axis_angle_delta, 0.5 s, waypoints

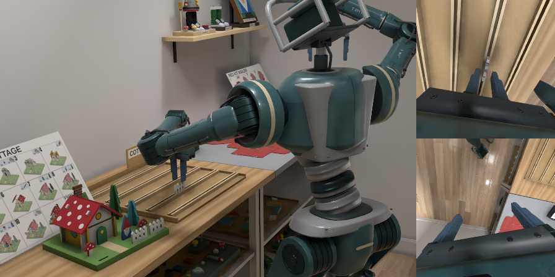R 361 -328 1257, 1 -1 -100, 58 82 0, 110. L 520 202 875, 1 0 -100, -88 -48 -1, 25. Base. Camera -1140 1046 1510, 83 -49 -26, -51 -86 -3

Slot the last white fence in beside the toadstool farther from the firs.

right position: 0.0 0.0 0.0; rotation: 0.09 0.67 0.73 0.6
left position: 0.0 0.0 -2.8
base: 0.0 0.0 0.0
